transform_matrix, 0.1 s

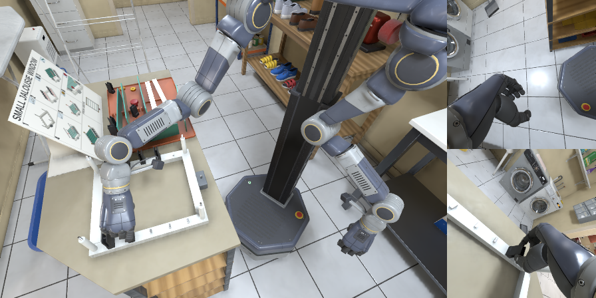R 653 -174 929, 21 -12 -97, 54 84 1, 8, tips 15 32 123, 15 65 125, 7 45 62, -10 43 56, -22 42 51. L 151 349 705, -42 0 -91, -91 0 42, 38, tips 15 -20 124, 21 -73 125, 4 -74 125, -12 -74 122, -28 -76 110. Base. Camera 669 163 1547, -51 -39 -77, -62 78 1
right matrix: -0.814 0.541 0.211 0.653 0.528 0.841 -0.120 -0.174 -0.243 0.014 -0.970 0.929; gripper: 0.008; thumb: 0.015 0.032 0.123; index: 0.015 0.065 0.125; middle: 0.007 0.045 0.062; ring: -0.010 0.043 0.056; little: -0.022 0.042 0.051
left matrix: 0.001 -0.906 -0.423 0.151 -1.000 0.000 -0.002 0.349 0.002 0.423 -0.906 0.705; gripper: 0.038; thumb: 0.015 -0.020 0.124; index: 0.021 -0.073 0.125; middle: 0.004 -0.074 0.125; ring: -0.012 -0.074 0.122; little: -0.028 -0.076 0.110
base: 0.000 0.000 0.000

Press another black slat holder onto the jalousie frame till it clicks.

right matrix: -0.817 0.540 0.200 0.652 0.525 0.841 -0.128 -0.174 -0.238 0.000 -0.971 0.931; gripper: 0.009; thumb: 0.015 0.031 0.122; index: 0.015 0.068 0.125; middle: 0.007 0.046 0.062; little: -0.022 0.041 0.051
left matrix: 0.001 -0.906 -0.424 0.151 -1.000 0.000 -0.001 0.349 0.001 0.424 -0.906 0.706; gripper: 0.039; index: 0.021 -0.074 0.126
